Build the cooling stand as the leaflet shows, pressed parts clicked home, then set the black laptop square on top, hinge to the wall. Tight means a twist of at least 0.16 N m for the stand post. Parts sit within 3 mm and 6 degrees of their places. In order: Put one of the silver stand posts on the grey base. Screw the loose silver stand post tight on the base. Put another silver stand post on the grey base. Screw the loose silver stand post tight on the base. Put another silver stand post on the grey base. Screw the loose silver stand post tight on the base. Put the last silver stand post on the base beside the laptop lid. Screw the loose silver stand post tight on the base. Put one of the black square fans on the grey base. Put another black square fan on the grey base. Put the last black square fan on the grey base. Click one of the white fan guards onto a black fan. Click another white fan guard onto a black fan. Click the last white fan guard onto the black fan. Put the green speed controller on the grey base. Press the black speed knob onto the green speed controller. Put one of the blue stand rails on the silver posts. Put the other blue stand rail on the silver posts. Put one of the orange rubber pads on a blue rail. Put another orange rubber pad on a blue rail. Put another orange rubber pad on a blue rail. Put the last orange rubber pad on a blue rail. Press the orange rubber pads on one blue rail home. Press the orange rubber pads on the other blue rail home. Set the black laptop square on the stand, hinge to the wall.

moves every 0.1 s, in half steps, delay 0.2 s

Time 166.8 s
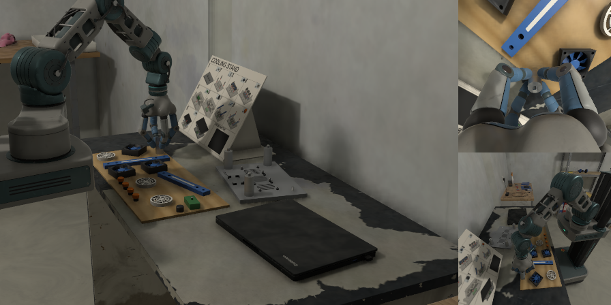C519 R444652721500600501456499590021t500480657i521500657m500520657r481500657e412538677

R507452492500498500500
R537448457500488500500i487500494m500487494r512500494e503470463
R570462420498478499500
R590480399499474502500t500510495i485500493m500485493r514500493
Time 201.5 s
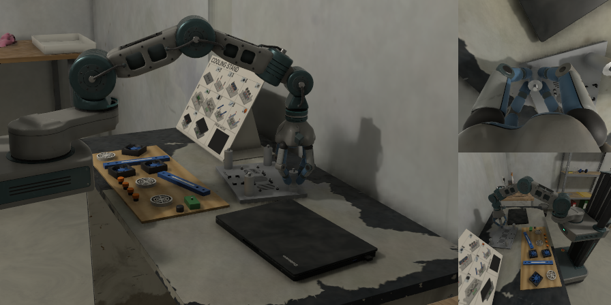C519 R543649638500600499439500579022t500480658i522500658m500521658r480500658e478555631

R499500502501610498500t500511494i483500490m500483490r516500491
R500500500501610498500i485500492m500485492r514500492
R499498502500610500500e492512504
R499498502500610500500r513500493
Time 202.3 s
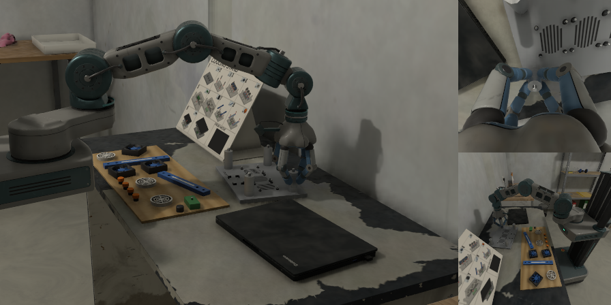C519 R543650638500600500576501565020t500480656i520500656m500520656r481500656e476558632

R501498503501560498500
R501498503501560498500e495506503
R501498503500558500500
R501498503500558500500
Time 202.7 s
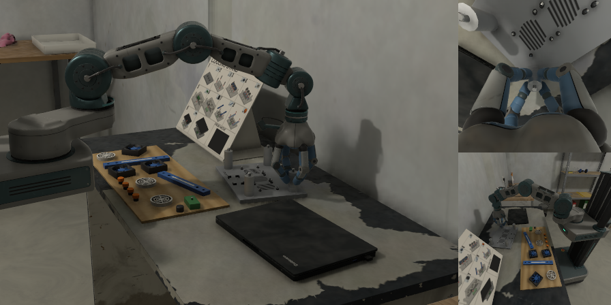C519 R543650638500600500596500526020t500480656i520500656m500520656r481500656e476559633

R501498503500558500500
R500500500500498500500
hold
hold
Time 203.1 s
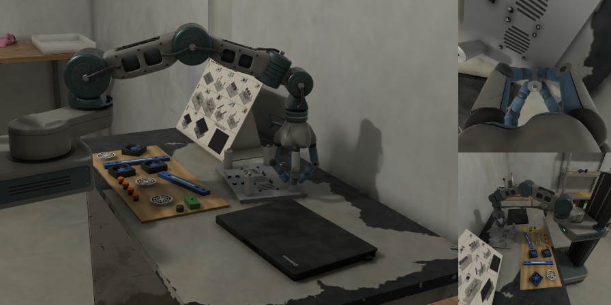C519 R543650638499600500600501500020t500480656i520500656m500520656r481500656e476560633

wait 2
Rt500509496i487499493m500487493r512499494
Rt500504498i494500497m500494497r505500497
Rt500499500i501500500m500501500r499500500
Rt500497500i503500500m500503500r497500500
Rt500496500i505500500m500504500r496500500
R500500500t500488500i513500500m500513500r488500500
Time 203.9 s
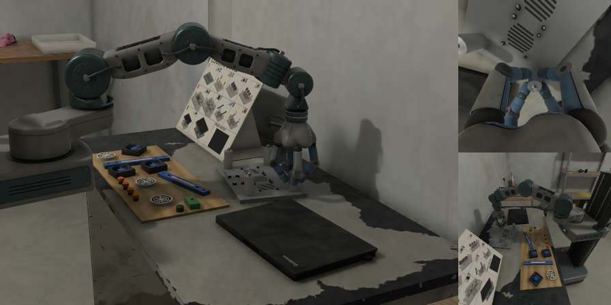C519 R543650638499600500600501507024t500478657i522500656m500521656r479500656e476559633

Rt500488501i511500501m500512501r488500501
hold
hold
hold
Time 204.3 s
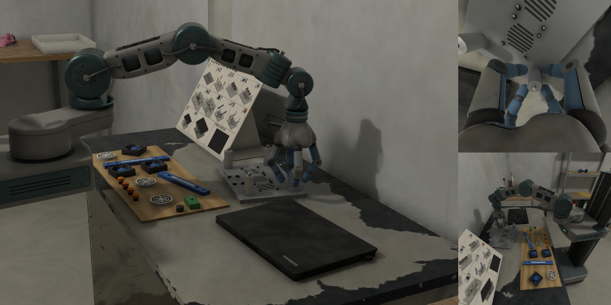C519 R543650638499600500600501507047t500466657i533500657m500533657r467500657e476559633

hold
Ri501500500
hold
R500488500
R500470500
R495448503
R489432507
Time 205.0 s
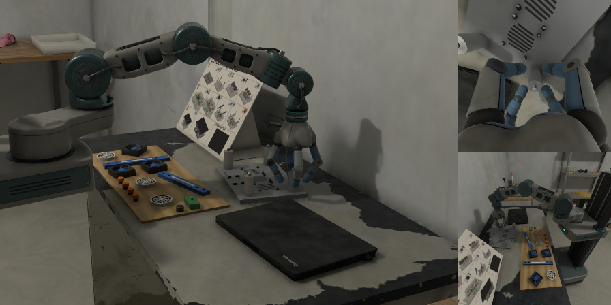C519 R543648638499600500600501507049t500466657i534500657m500534657r466500657e476558632

R476440515500502500500
R462466526500504500500e464472520
R462488526e466484521
R473496519499502502500
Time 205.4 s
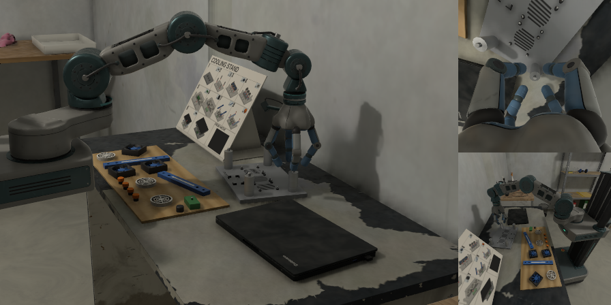C519 R540637640500600500600500506049t500466657i534500657m500534657r466500657e470550635

R487500506
hold
hold
R499500502
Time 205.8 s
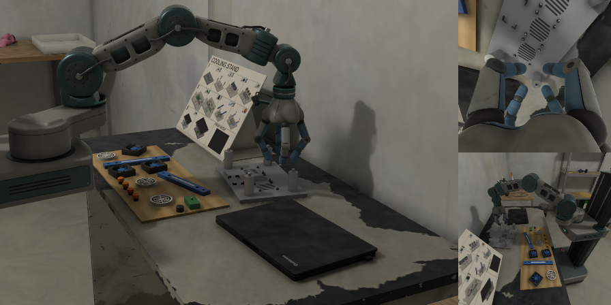C519 R535636643499600500600501505049t500466657i534500657m500534657r466500657e467549637

Rt500495502i508500503m500505502r492500503
Rt500479505i529500506m500522505r471500506
Rt500458504i561500498m500542504r439500498
Rt500454499i571500486m500551499r429500486
Rt500462495i556500481m500541495r444500481
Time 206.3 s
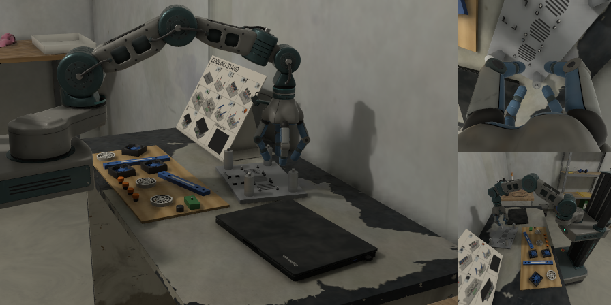C519 R535636644499600500600501505074t500452661i550500662m500546661r450500662e467549637

Rr469500484
Ri514500490r484500490
Ri510500492m500503499r492500494
Rt500502500i508500493m500498500r492500494
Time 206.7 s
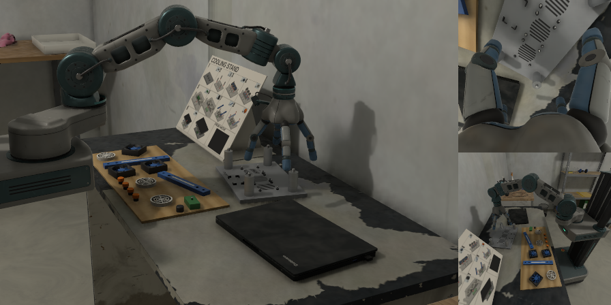C519 R535636644499600500600501505160t500408658i614500646m500592658r386500646e467549637

R486500510500502500500t500512500i506500495m500488500
R465500524500504500500
R433498546500506500500t500510499m500489499
R404498563500508500500t500510499m500489499
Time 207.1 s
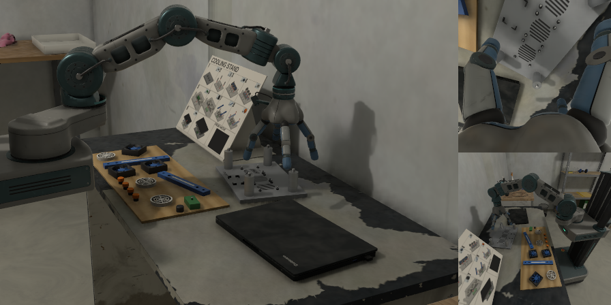C519 R533636645499600500600501504153t500414658i623500638m500586658r377500639e464548638

R387500577500510500500t500511500m500489500
R382500580498510499500t500512500m500488500
R382500579498510499500t500512500m500487500e409468542
R380498579500510500500t500512500m500488500e406476537
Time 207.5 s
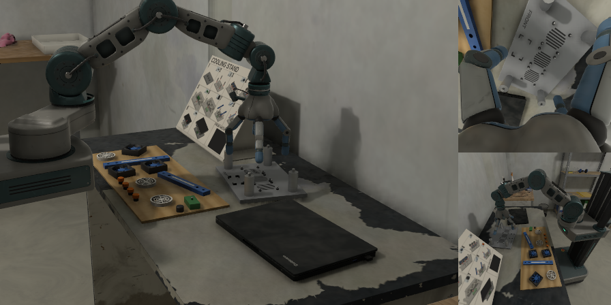C519 R513636659500600500600500498126t500428657i624500638m500573657r376500639e447539646

R379498581499510502500t500512500m500488500
R382500579499510502500t500512500m500488500
R384502580499512502500t500512500m500488500
R382500579500510500500t500501500m500498500
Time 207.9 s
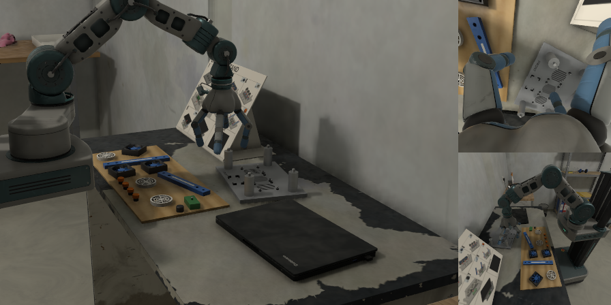C519 R488636675500600500599500490097t500443658i624500638m500559657r376500639e428533654

R380498579500510500500t500505499i498500502m500492499r501500501
R382500579502510501500t500503500i500500501m500495500r500500499
R384500580501510503500t500506499i499500502m500492499r501500500e429496523
R382500579499510502500t500501500i501500499m500499500r499500499e429502525
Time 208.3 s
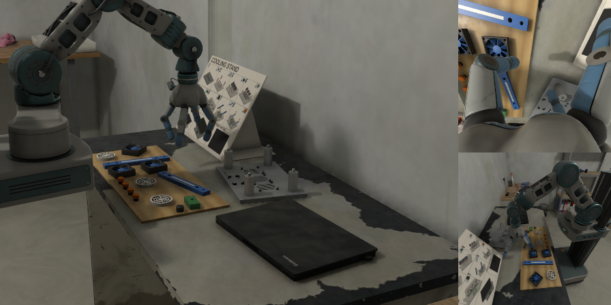C519 R463636692501600500598499482081t500450657i623500638m500550657r377500639e412530659

R382500579500510500500m500500501
R387500577500510500500t500499501m500501501
R401500567502508501500
R417500555502506501500
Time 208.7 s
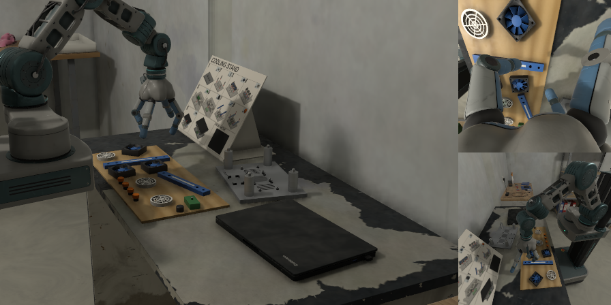C519 R439636708501600500597499474075t500453657i624500638m500547657r376500638e397530665

R442500538500504500500
R465500524499502502500
R483500513
hold
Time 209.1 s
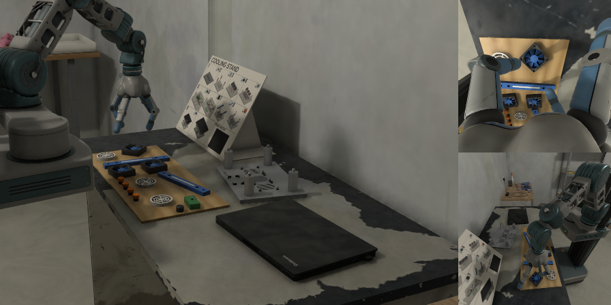C519 R423636719501600499595499470075t500453658i624500638m500547658r376500638e391531669

hold
hold
hold
hold
R502512501500502500500
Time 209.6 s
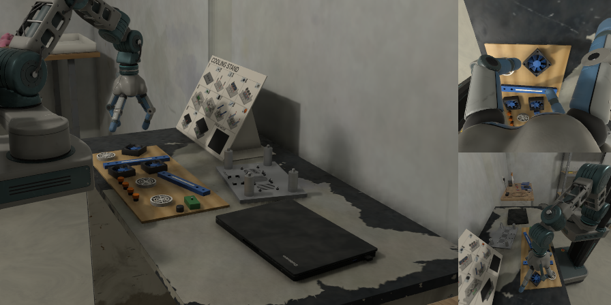C519 R422636720500600500595500470075t500453658i624500638m500547658r376500638e391531669

R505530504501504498500
R506552506501504498500
R506568506500504500500e513540523
R503572503
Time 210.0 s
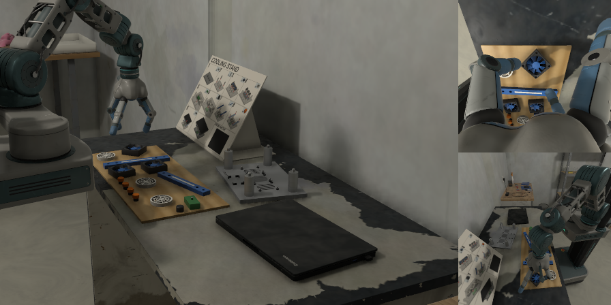C519 R422642721501600500595499468075t500453658i624500638m500547658r376500638e392534671

R502564501
R500544500503500499500
R500528500
R498512499
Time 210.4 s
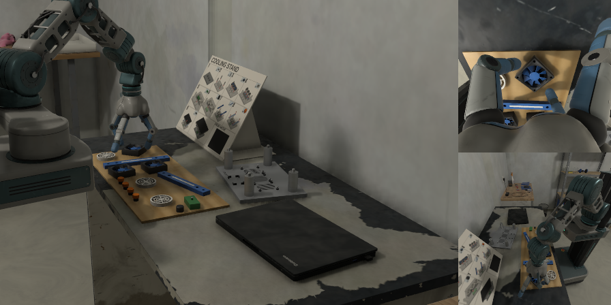C519 R423655721500600500594500467075t500453658i624500638m500547658r376500638e395541676

hold
hold
hold
hold
hold
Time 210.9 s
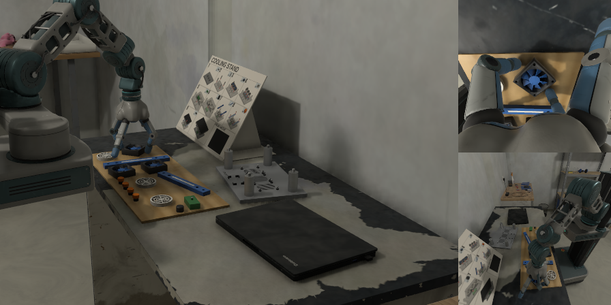C519 R423656721501600500594500467075t500453658i624500638m500547658r376500638e395542676

R500502500
R500506500
R500508500
R502506501
R501500498
hold
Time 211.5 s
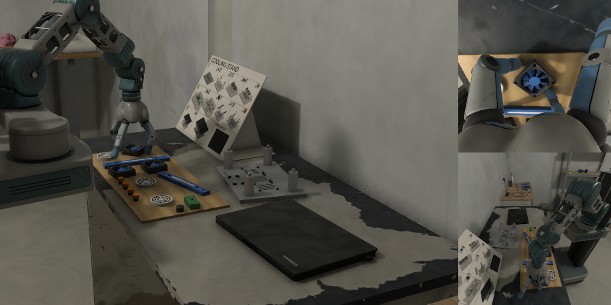C519 R423657721500600501594500467075t500453658i624500638m500547658r376500638e396542676

R500500500
hold
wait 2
R502496501
R502492501
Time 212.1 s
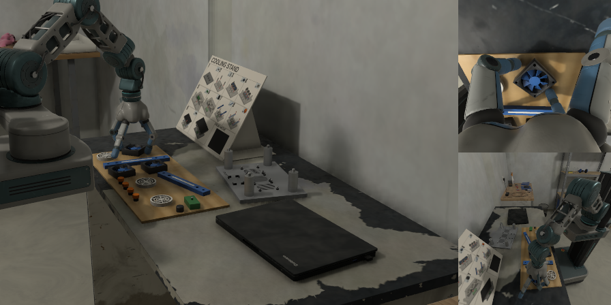C519 R423657721500600500594500467075t500453658i624500638m500547658r376500638e395542676

R500492500
R499496497497500501500
hold
hold
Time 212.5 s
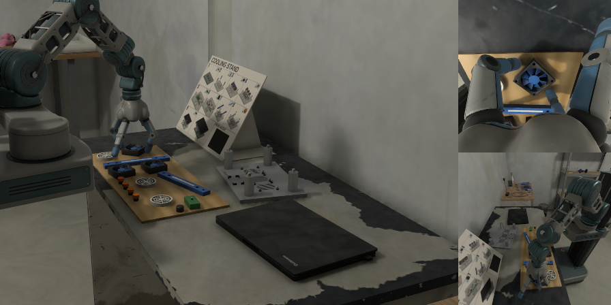C519 R423656721500600500594500467075t500453658i624500638m500547658r376500638e395541676

Rt500511500m500490500
hold
hold
hold
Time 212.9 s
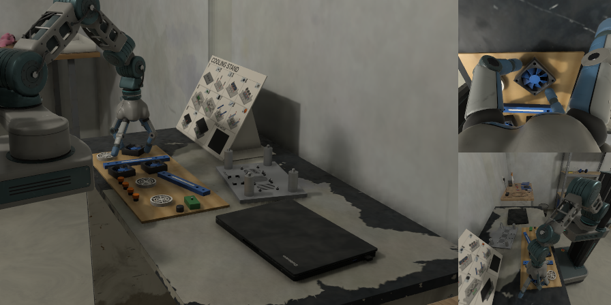C519 R423656721500600499594500467061t500461658i624500638m500541658r376500638e395542676

Rm500496499
Rt500502499m500494499
Rt500503498m500492498
Rt500504498m500491498
Rt500505498m500491497
Rm500490497
hold
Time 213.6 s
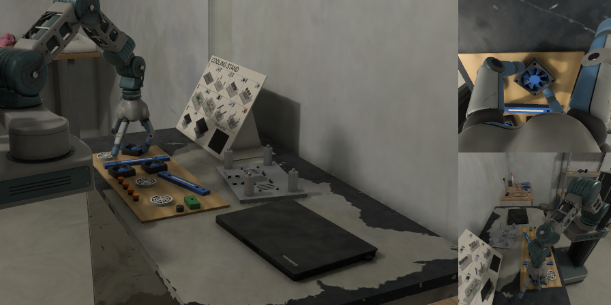C519 R423656721500600499594500467056t500462657i624500638m500537658r376500638e395542676

hold
R502476501
R508454496502498501500
R536444467502492501500
R570450434500484500500
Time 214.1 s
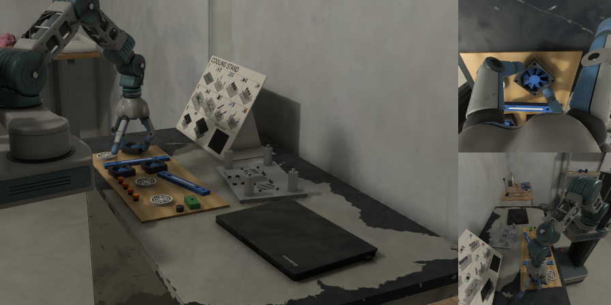C519 R423651721500600500594500467056t500462657i624500638m500537658r376500638e395539674

R595470413498480499500
R602488407498478499500
R602498405499478502500e559496460
R604500405499478502500
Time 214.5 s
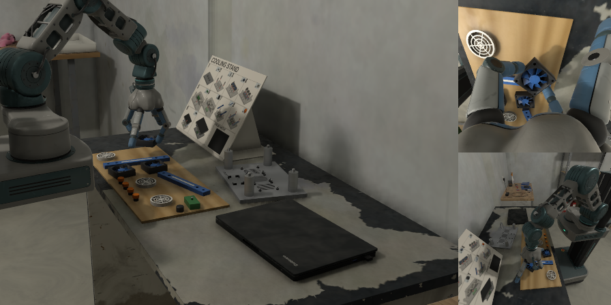C519 R440645705500600500598500480056t500462657i624500638m500537658r376500638e403532665

R605500404500478500500
R604500405498478499500
R605500404498478499500
R604500405500478500500e565510460
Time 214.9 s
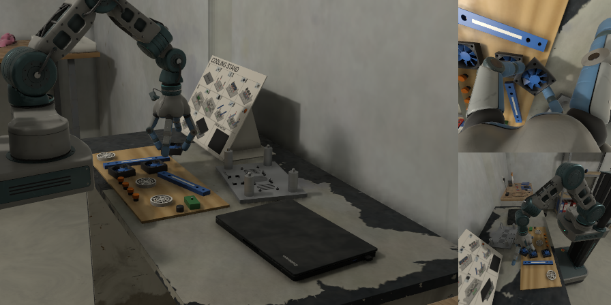C519 R462645685500600500600500497056t500462657i624500638m500537658r376500638e416532657

R609500411500478500500e567520463
R614498426500478500500e575524470
R622498460499480497500
R624502494499482497500
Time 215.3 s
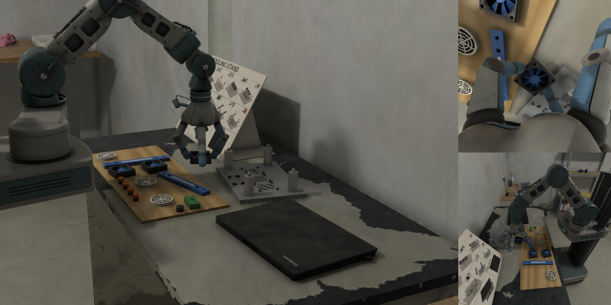C519 R485644667499600500599501513056t500462657i624500638m500537658r376500638e431535650

R607502520500486500500
R584500527500490500500
R555500524501494498500
R532498517
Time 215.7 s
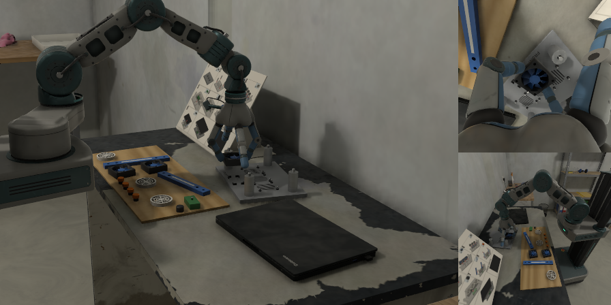C519 R507645668499600499597501524056t500462657i624500638m500537658r376500638e448544651

R515498507
R506500502
hold
hold
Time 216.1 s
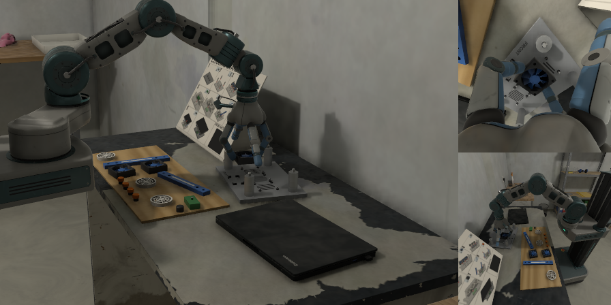C519 R512645671500600500597500525056t500462657i624500638m500537658r376500638e451546652

hold
Rt500502501i494500505m500500499r499500499
Ri483500513
Rt500504501i483500513
Rt500505501i482500512m500497500
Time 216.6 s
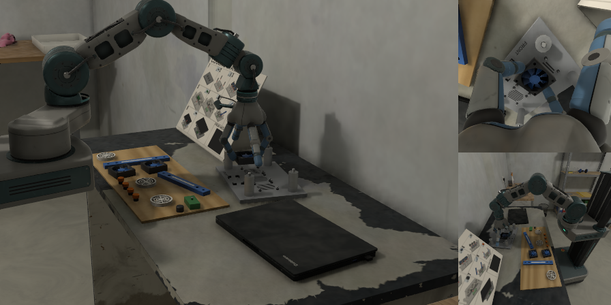C519 R512645671500600500597500525057t500462658i619500643m500539657r375500637e451546652

Rt500505500i486500508m500495500
Rt500504498i490500505m500492500
Rt500503496i492500503m500489499
Rt500502494i494500502m500487497
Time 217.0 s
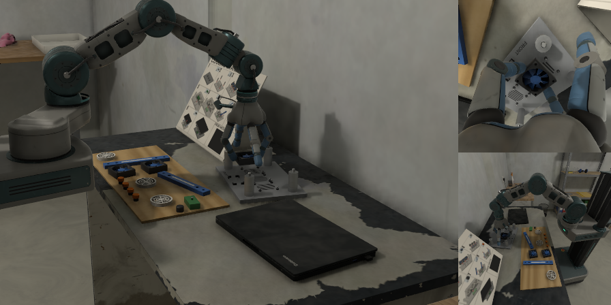C519 R512645671500600500597500525056t500464659i600500655m500540658r375500637e451546652

hold
hold
hold
R513500513500498500500
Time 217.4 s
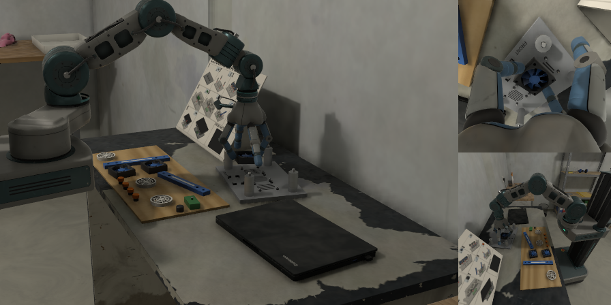C519 R512645671500600500597500525056t500462655i594500657m500536658r375500637e451546652

R526500523
R527500526
R521500519
hold
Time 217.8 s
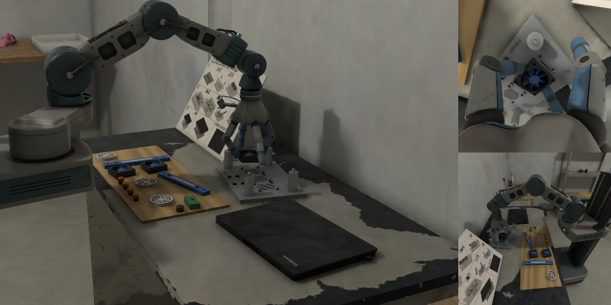C519 R516645674500600500597500525055t500462654i594500657m500536658r375500637e454548653

R503500503
hold
hold
hold
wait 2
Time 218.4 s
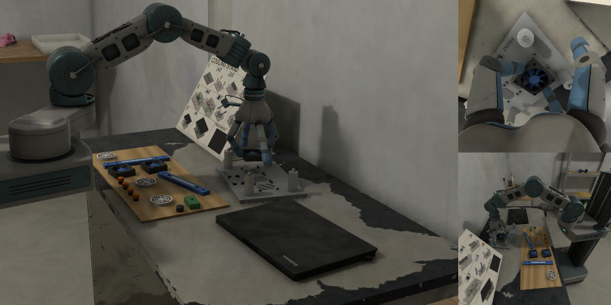C519 R517645676500600500597500526055t500462654i594500657m500536658r375500637e455549654

R500502500
R502506501
R503510499
R503512499
R501512498500502500500
R500512500
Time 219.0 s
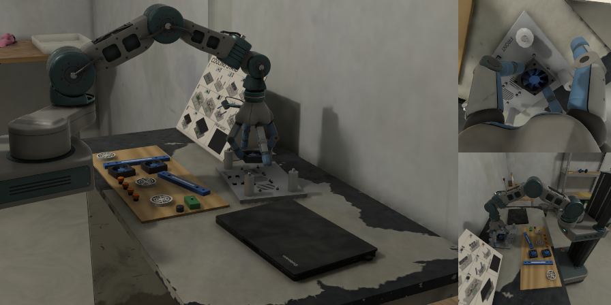C519 R517646676500600500597500526055t500462654i594500657m500536658r375500637e456550654

R500512500
R500512500
R501510498
R501510498e500508500
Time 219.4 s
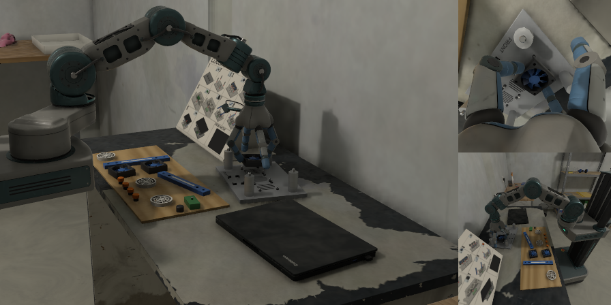C519 R517649676500600500597500525055t500462654i594500657m500536658r375500637e457552654

R500512500e497512501
R500512500
R497512501
R500510500
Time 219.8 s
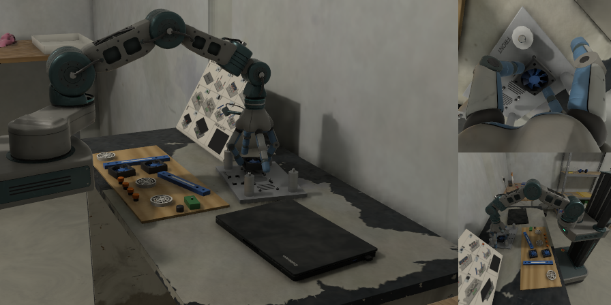C519 R517651676500600500597500525055t500462654i594500657m500536658r375500637e457554654

R500512500
R500512500
R500510500
Rt500503504m500502499
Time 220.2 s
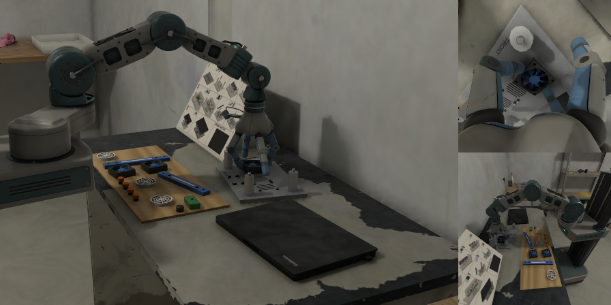C519 R517654676500600500597500525055t500461654i594500657m500536658r375500637e457555654

R500500500t500504505m500503499
Rm500504499
Rt500504502
R502500501m500499500
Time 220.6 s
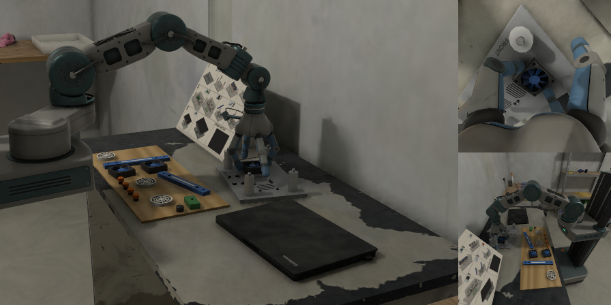C519 R517654676500600500597500525058t500462660i594500657m500539657r375500637e457555654

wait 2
Rt500490501m500510500
Rt500477499m500514500
Rt500480498m500514500
Rt500490497m500504500
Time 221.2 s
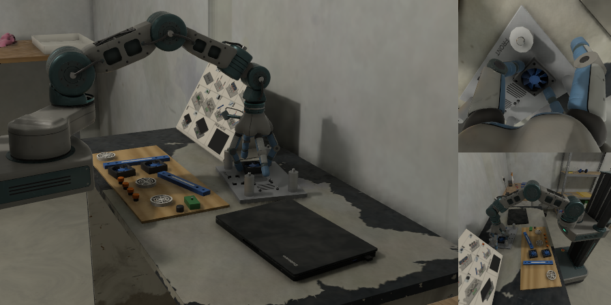C519 R517654676500600500597500525074t500452661i594500657m500545657r375500637e457555654

Rt500505498m500498500
Rt500509498
Rt500508499m500497500
Rt500505499
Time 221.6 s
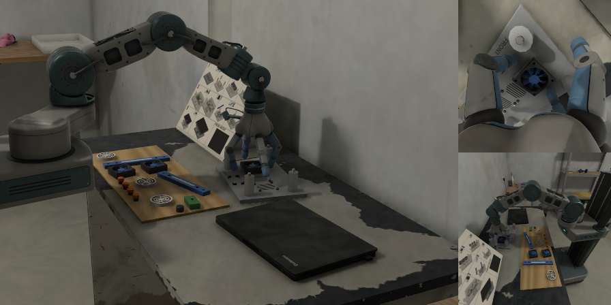C519 R517654676500600500597500525083t500447658i594500657m500549657r375500637e457555654

hold
hold
Rt500501500
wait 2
R498480499
R499458496
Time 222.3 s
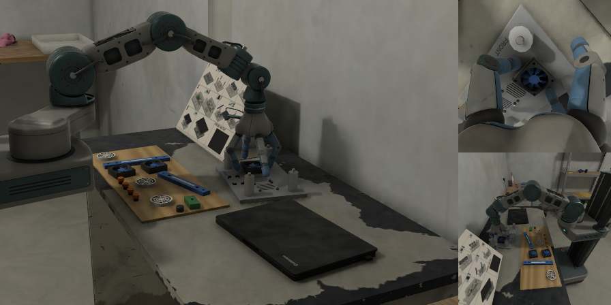C519 R517654676500600500597500525076t500453657i594500657m500548657r375500637e457555654

R502450480
R507456465
R508474463
R505490472
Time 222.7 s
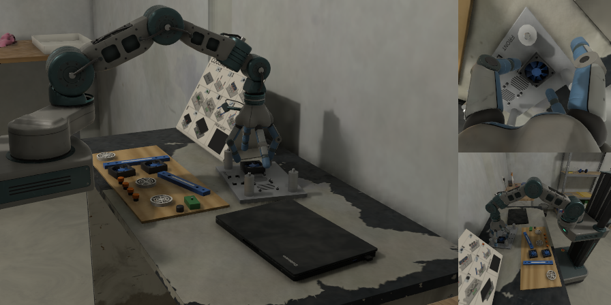C519 R518645672500600500597500525076t500453657i594500657m500548657r375500637e456549652

R502500486500500500500
hold
hold
hold
